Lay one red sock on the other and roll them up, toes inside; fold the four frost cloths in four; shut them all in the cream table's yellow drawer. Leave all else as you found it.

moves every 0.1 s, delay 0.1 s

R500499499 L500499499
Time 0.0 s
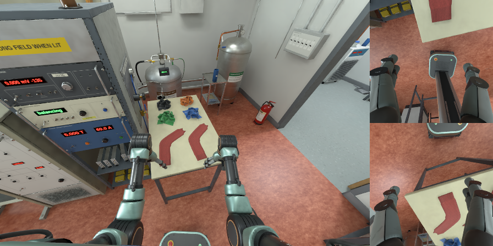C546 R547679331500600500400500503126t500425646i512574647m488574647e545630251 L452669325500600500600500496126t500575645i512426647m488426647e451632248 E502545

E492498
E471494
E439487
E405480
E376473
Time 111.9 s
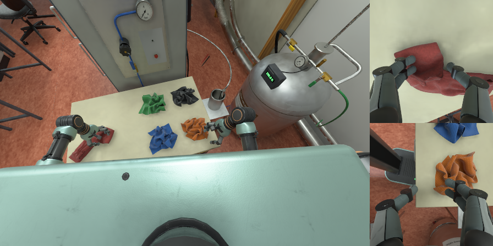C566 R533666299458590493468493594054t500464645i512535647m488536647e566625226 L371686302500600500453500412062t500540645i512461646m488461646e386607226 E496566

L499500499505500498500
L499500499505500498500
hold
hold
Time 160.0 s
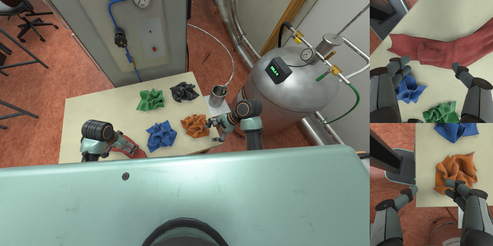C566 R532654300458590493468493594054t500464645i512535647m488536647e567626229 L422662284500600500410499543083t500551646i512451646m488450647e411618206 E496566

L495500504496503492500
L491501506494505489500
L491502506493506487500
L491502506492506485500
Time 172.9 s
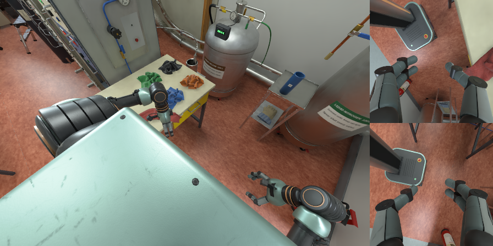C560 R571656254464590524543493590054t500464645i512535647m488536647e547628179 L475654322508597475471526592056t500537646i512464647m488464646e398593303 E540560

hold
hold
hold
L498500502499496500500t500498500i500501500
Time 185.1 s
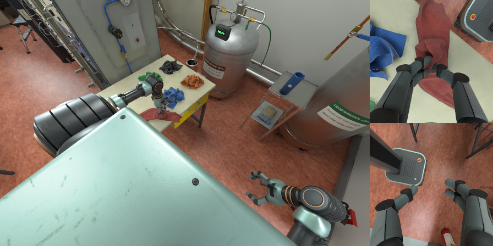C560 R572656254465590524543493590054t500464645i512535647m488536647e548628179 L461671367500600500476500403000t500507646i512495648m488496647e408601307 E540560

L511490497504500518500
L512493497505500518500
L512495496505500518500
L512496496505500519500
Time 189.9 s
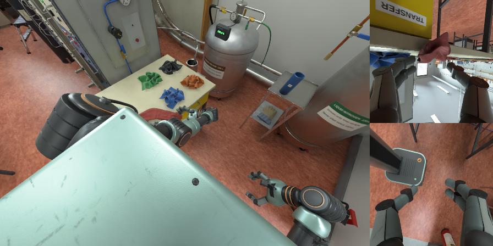C560 R571656254465590524543493590054t500464645i512535647m488536647e547628179 L485677361410537522476500403062t500540646i512461646m488461646e489615299 E540560

hold
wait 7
L499500499
hold
hold
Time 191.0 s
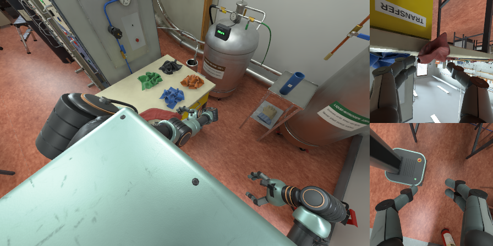C560 R571656254465590524543493590054t500464645i512535647m488536647e547628179 L485677361410537522476500403062t500540646i512461646m488461646e490615299 E540560

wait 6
L498499500
hold
hold
hold
L508499496500501498500t500502500i500498500m500498500
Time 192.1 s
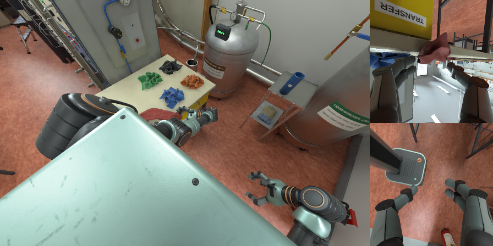C560 R571656254465590524543493590054t500464645i512535647m488536647e547628179 L485677361410537522476500403062t500540646i512461646m488461646e489615299 E540560

L517498493499501496500
L525498490499501495500
L527498489498501495500
L521498491496502495500
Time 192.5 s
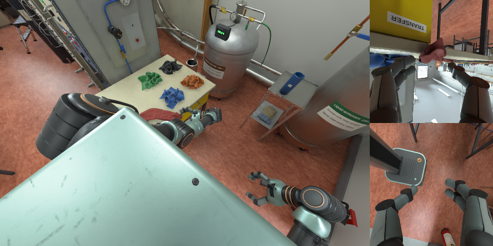C560 R571656254465590524543493590054t500464645i512535647m488536647e547628179 L492677359412542523475500403065t500542646i512459646m488460646e492614298 E540560

L511498495493504497500
L503499498489506500500
L501500499486507503500
L500500499485508504500
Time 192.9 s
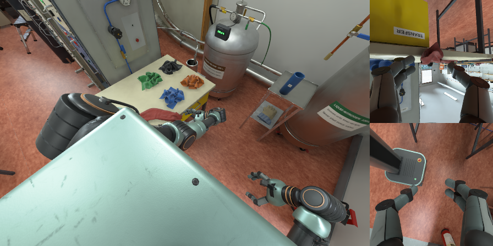C560 R571656254465590524543493590054t500464645i512535647m488536647e547628179 L497677357415547523469489406065t500542646i512459646m488459646e494614296 E540560

L500500499484509504500
L499500499484509504500
L499499499484509504500
L499500499484508504500
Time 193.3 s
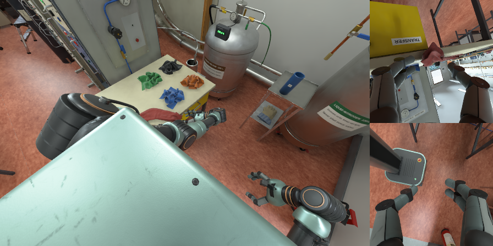C560 R571656254464590524543493590054t500464645i512535647m488536647e547628179 L497677357415547523459466415066t500542646i512459646m488459646e494614296 E540560

L499500499485508504500
L499500500485509504500
L500501500484509504500
L500501499484509505500
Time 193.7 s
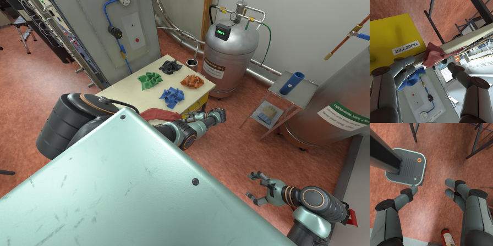C560 R571656254465590524543493590054t500464645i512535647m488536647e547628179 L497678357415547523452447430066t500542646i512459646m488459646e494614296 E540560

L499500499484508505500
L499501499484508504500
L499501500485508504500
L499501500485509504500
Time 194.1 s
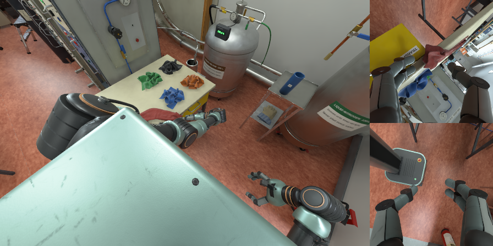C560 R571656254465590524543493590054t500464645i512535647m488536647e547628179 L497679357414547522449430451066t500542646i512459646m488459646e495612297 E540560

L499501500484509504500
L499502499484509504500
L499502499484509504500
L500502499484509504500
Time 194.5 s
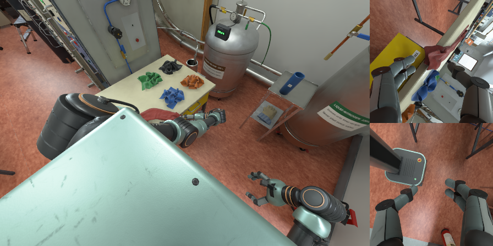C560 R571656254465590524543493590054t500464645i512535647m488536647e547628179 L497680357414547523449418475066t500542646i512459646m488459646e495612298 E540560

L500502499485508504500
L499502499485508504500
L499502500485508504500
L499501500488507503500
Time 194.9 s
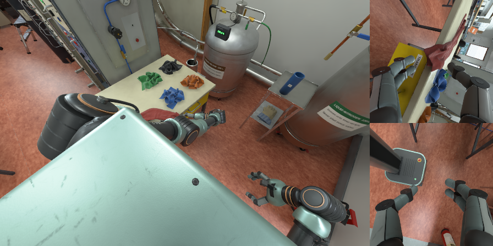C560 R571656254465590524543493590054t500464645i512535647m488536647e547628179 L497681357414547523452412500066t500542646i512459646m488459646e496611299 E540560

L499501500491505502500
hold
L499499499
L499499499500500500500
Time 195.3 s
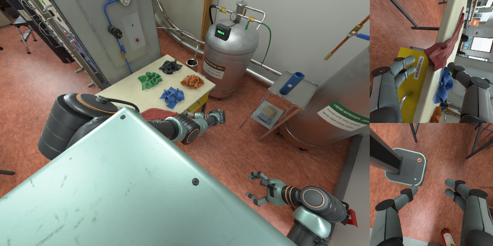C560 R571656254465590524543493590054t500464645i512535647m488536647e547628179 L497682357415547523455412512066t500542646i512459646m488459646e497610301 E540560

hold
hold
L495501500500500501500
L492503501
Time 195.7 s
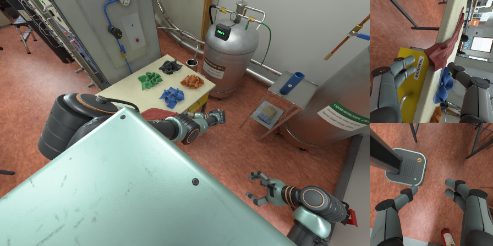C560 R571656254465590524543493590054t500464645i512535647m488536647e547628179 L497682357415547523455412512066t500542646i512459646m488459646e497610301 E540560

L488504502501500502500
L486503503501500503500
L484501503501500503500
L484500503501500503500
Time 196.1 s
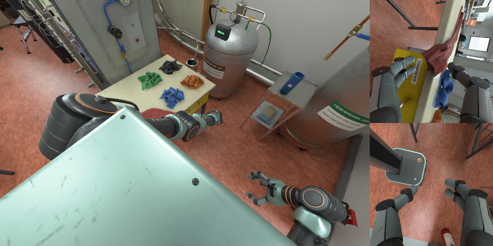C560 R571656254465590524543493590054t500464645i512535647m488536647e547628179 L493683358413543523458410511066t500542646i512459646m488459646e497608303 E540560

L486500501
L490498502501500502500
L494499500
hold
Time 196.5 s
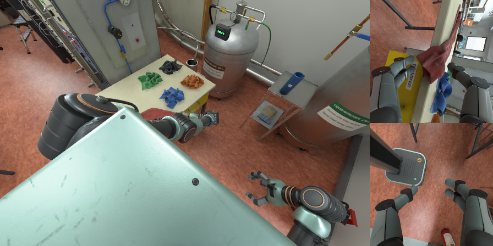C560 R571656254465590524543493590054t500464645i512535647m488536647e547628179 L488684359411540523461408510066t500542646i512459646m488459646e494611303 E540560

hold
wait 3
Lt500496500i500504500m500504500
Lt500495500i500505500m500505500
L499498500t500495500i500505500m500505500
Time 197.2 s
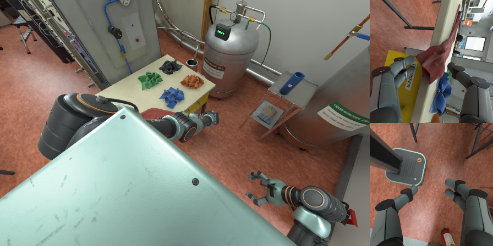C560 R571656254465590524543493590054t500464645i512535647m488536647e547628179 L488684359411540523461408510064t500541646i512460646m488460646e494610303 E540560

Lt500495500i500505500m500505500
Lt500495500i500505500m500505500
Lt500495500i500505500m500505500
Lt500495500i500505500m500505500
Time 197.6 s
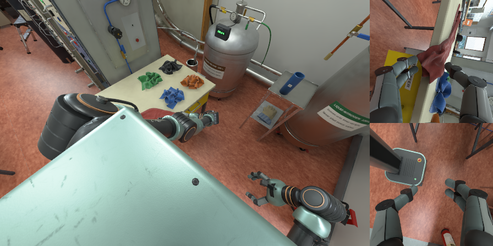C560 R571656254465590524543493590054t500464645i512535647m488536647e547628179 L488684359411540523461408510052t500535646i512466646m488466646e494610303 E540560

Lt500495500i500505500m500505500
Lt500495500i500505500m500505500
Lt500494500i500505500m500505500
Lt500494500i500505500m500505500
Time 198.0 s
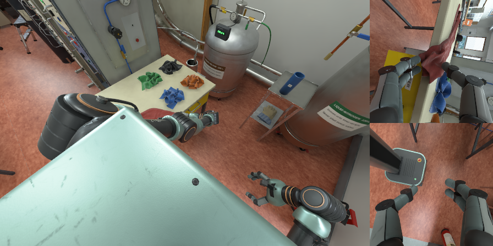C560 R571656254465590524543493590054t500464645i512535647m488536647e547628179 L488684359411540523461408510041t500529646i512471646m488472646e494610303 E540560

Lt500494500i500504500m500505500
Lt500494500i500505500m500505500
Lt500494500i500504500m500505500
Lt500494500i500504500m500505500
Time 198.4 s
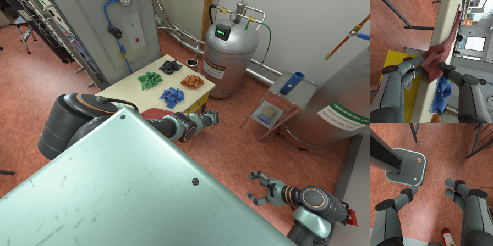C560 R571656254465590524543493590054t500464645i512535647m488536647e547628179 L488684359411540523461408510028t500522646i512477646m488477646e494610303 E540560

Lt500494500i500504500m500505500
Lt500494500i500504500m500505500
Lt500494500i500504500m500505500
Lt500494500i500504500m500505500
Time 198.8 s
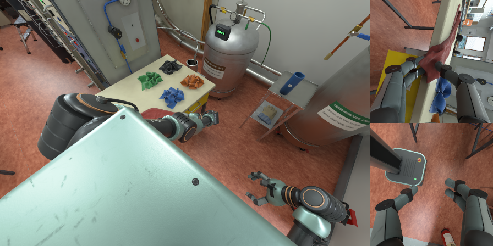C560 R571656254465590524543493590054t500464645i512535647m488536647e547628179 L488684359411540523461408510015t500515646i512481646m488483647e494610303 E540560

Lt500494500i500504500m500505500
Lt500494500i500504500m500505500
Lt500494500i500505500m500505500
Lt500494499i500505500m500506499
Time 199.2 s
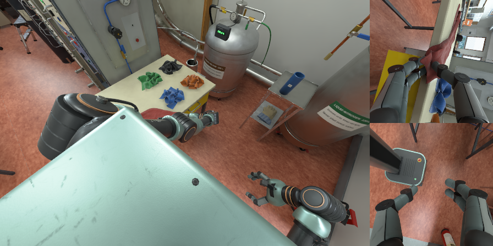C560 R571656254465590524543493590054t500464645i512535647m488536647e547628179 L488684359411540523461408510004t500508646i512486646m488488647e494610303 E540560

Lt500494499i500505500m500506499
L499499499i500505500m500507499
Lt500498499i500505500m500507499
Li500506500m500508499
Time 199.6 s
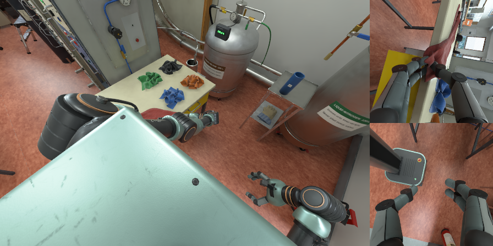C560 R571656254465590524543493590054t500464645i512535647m488536647e547628179 L488683359411540523461408510000t500506647i512491647m488490648e494610303 E540560

Li500507499m500503498
Li500507499
Lt500492497i500505498m500508497
Lt500483491i500511494m500515494
Lt500475485i500518490m500521490
Lt500473484i500520489m500523489
Lt500474484
L499498499m500522489
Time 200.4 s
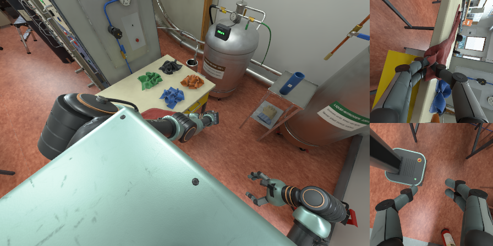C560 R571656254465590524543493590054t500464645i512535647m488536647e547628179 L488684359411540523461408510000t500506646i512494647m488493647e494610303 E540560

hold
L499498499
hold
L499498499
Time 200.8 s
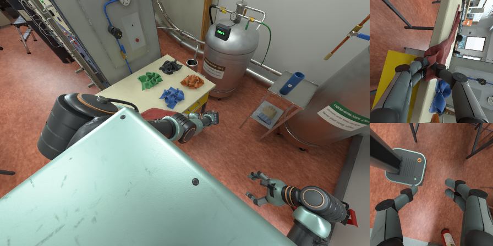C560 R571656254465590524543493590054t500464645i512535647m488536647e547628179 L488683359411540523461408510000t500506646i512495647m488493648e494611302 E540560

L499498499
L499498499
hold
L499498499
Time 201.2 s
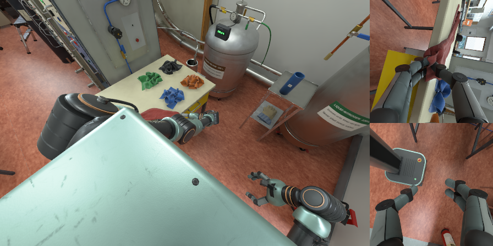C560 R571656254465590524543493590054t500464645i512535647m488536647e547628179 L488683359411540523461408510000t500506646i512495647m488493648e493612302 E540560

L499497500
hold
hold
L498498499
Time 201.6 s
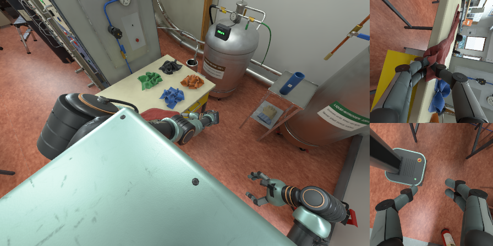C560 R571656254465590524543493590054t500464645i512535647m488536647e547628179 L488682359411540523461408510000t500506646i512495647m488493648e493612301 E540560

hold
L499498499
L499498499
hold
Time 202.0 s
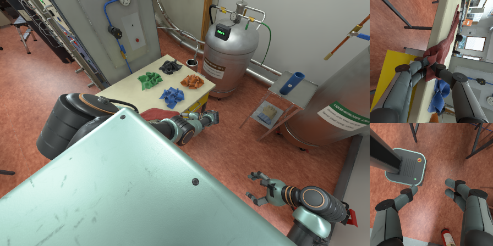C560 R571656254465590524543493590054t500464645i512535647m488536647e547628179 L488682359411540523461408510000t500506646i512495647m488493648e492613301 E540560

L499498499
hold
L499498499
hold
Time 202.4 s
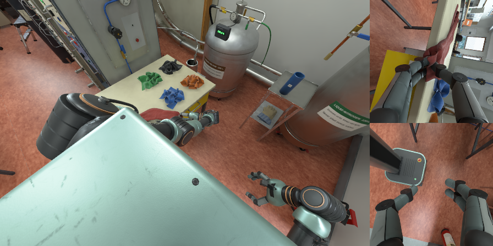C560 R571656254465590524543493590054t500464645i512535647m488536647e547628179 L488682359411540523461408510000t500506646i512495647m488493648e492613300 E540560

hold
hold
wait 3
L499496500499500495500
L498492500497500491500
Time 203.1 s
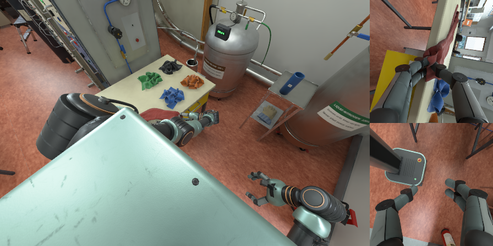C560 R571656254465590524543493590054t500464645i512535647m488536647e547628179 L488682359411540523461408510000t500506646i512495647m488493648e492613300 E540560

L496489499496500487500
L496487499496500484500
L496488500496500482500
L496490501496500482500
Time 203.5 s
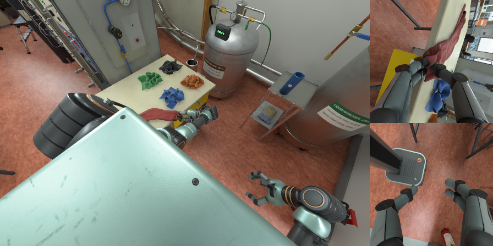C560 R571656254464590524543493590054t500464645i512535647m488536647e547628179 L487678359420556521446417515000t500506646i512495647m488493648e482621291 E540560

L496491501495499483500
L496492501495499483500
L496493501495500482500
L495493500496500482500
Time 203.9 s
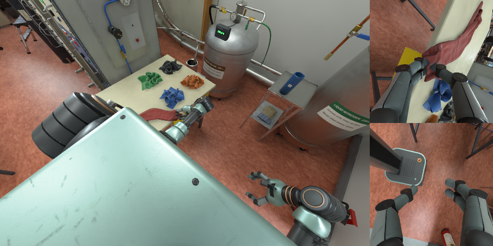C560 R571656254464590524543493590054t500464645i512535647m488536647e547628179 L487675360437576516427435519000t500506646i512495647m488493648e473625289 E540560

L494493500495500482500
L495494501495500482500
L495495502495500482500
L495496501495500482500
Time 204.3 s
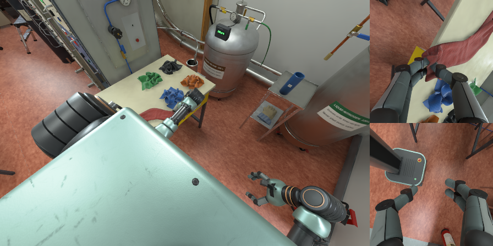C560 R571656254465590524543493590054t500464645i512535647m488536647e547628179 L485673360458590511413456523000t500506646i512495647m488493648e460626292 E540560

L494497501495500482500
L495498500495500482500
L496498500496500485500
L497498500497500489500
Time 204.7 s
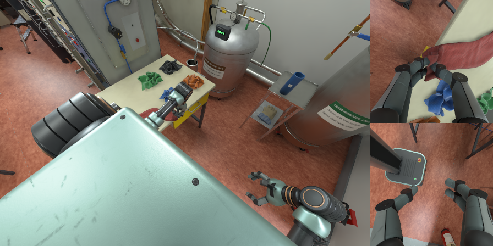C560 R571656254465590524543493590054t500464645i512535647m488536647e547628179 L484673360481598505405481525000t500506646i512495647m488493648e444623297 E540560

L499499499
hold
L501499499500500499500
L500499499
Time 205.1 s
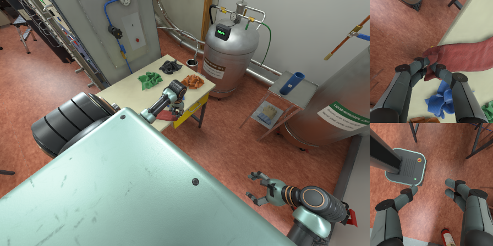C560 R571656254465590524543493590054t500464645i512535647m488536647e547628179 L484672360491600502404491526000t500506646i512495647m488493648e437621299 E540560

hold
hold
hold
L499499499499500496500
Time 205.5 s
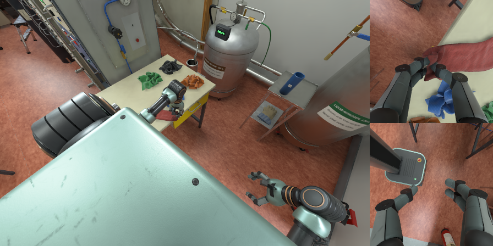C560 R571656254465590524543493590054t500464645i512535647m488536647e547628179 L484672360492600502404491526000t500506646i512495647m488493648e436621299 E540560

L498499499498500491500
L495499500496500487500
L494500501495500484500
L493500501495500482500
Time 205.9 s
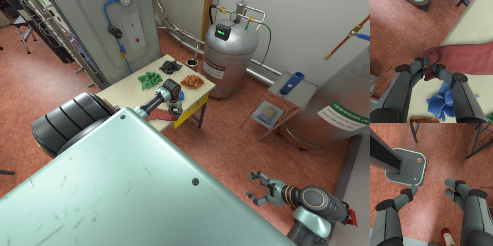C560 R571656254465590524543493590054t500464645i512535647m488536647e547628179 L483672361505600498404505526000t500506646i512495647m488493648e429617301 E540560

L493500501495500482500
L493499500496500482500
L493499500495500482500
L492500501495500482500
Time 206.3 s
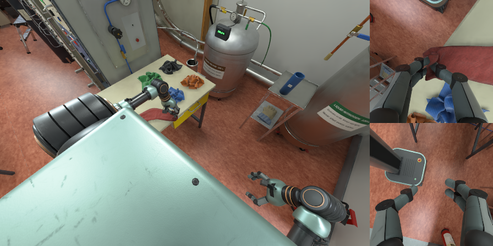C560 R571656254465590524543493590054t500464645i512535647m488536647e547628179 L481673361529595492408530525000t500505646i512495647m488493648e415608305 E540560

L491500501495500482500
L491500501495500482500
L491500501495500482500
L491502501495500482500
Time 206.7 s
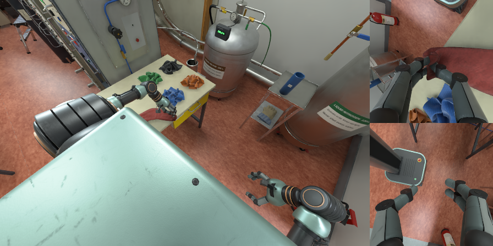C560 R572656254465590524543493590054t500464645i512535647m488536647e548628179 L478673362552584485419554522000t500505646i512495647m488493648e407600306 E540560

L489505501495500482500
L489507502496500482500
L489507502496500483500
L491506501497500486500
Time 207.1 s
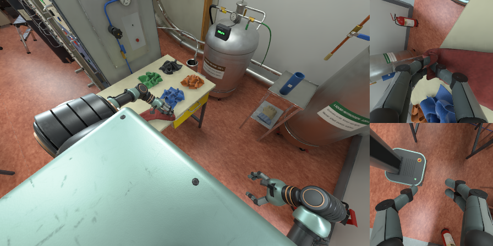C560 R572656254465590524543493590054t500464645i512535647m488536647e548628179 L474675363571567481435574517000t500505646i512495647m488493648e407601306 E540560

L494504500498500490500
L497502499499500495500
hold
hold
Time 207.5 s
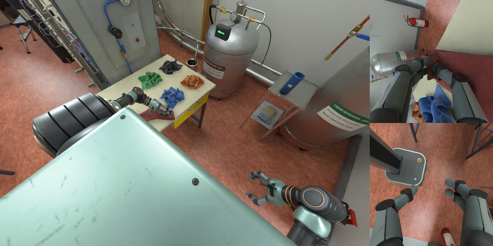C560 R572656254465590524543493590054t500464645i512535647m488536647e548628179 L472676364579557479445582515000t500505646i512495647m488493648e412604307 E540560

hold
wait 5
L499499499500502500500
L498498500500504500500
L497498502500506500500
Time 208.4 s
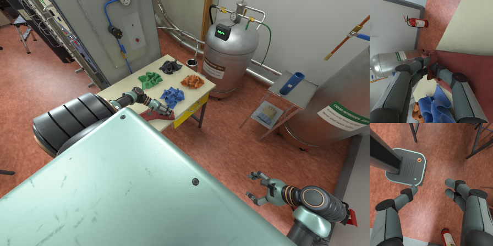C560 R572656254465590524543493590054t500464645i512535647m488536647e548628179 L471676364579558478445582515000t500505646i512495647m488493648e412604308 E540560

L496499502500507500500
L496499502500508500500
L495498502500508500500
L495498502500508500500
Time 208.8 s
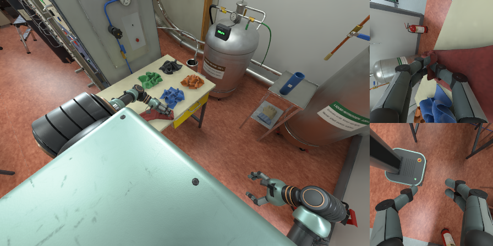C560 R572656254465590524543493590054t500464645i512535647m488536647e548628179 L470676365577557471446582520000t500505646i512495647m488493648e417605312 E540560

L495498502500507500500
L497498501500506501500
L498498500500505501500
hold
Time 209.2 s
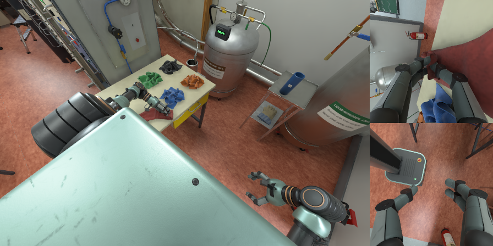C560 R571656254465590524543493590054t500464645i512535647m488536647e547628179 L468676366573557463449582526000t500505646i512495647m488493648e423605317 E540560

hold
hold
hold
L499497500504499507500t500478487i500515492m500518491
L498495501507499514500t500495495i500501497m500504496
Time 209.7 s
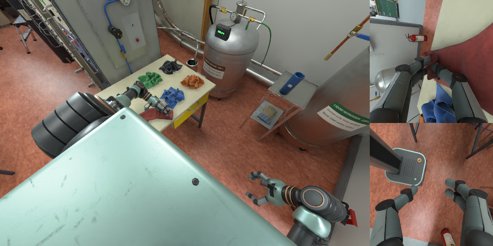C560 R571656254465590524543493590054t500464645i512535647m488536647e547628179 L468676366572558462449582527000t500505646i512495647m488493648e425604318 E540560

L498493500509499517500t500515499i500485500m500487499
L499494499509499517500t500520500i500481500m500482499
L500496499509499517500t500523501i500479501m500479500
L500497500509499517500t500513500i500488500m500488500
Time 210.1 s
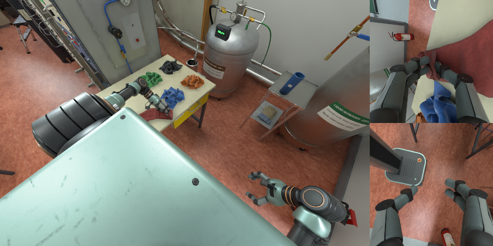C560 R571656254465590524543493590054t500464645i512535647m488536647e548628179 L467675366558576470433566534014t500516645i512485646m488484646e414601312 E540560

L499498500509499517500t500505500i500495500m500496500
L499499499509499517500
L499499499509499517500t500499500
L499500499509499517500
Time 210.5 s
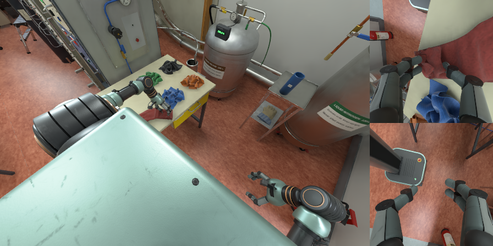C560 R572656254465590524543493590054t500464645i512535647m488536647e547628179 L466675367538591481419542540038t500528645i512474646m488473646e409599310 E540560

L499500499509499518500
L500501499509499518500
L501502500508499517500
L501503499508499516500
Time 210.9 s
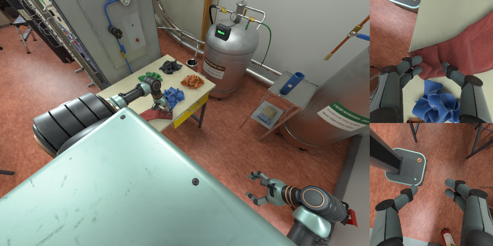C560 R571656254465590524543493590054t500464645i512535647m488536647e547628179 L465676367514599493411516542037t500528645i512474646m488474646e411603308 E540560

L502503498508499516500
L503502498507499516500
L503502498506499514500
L502502498506499512500
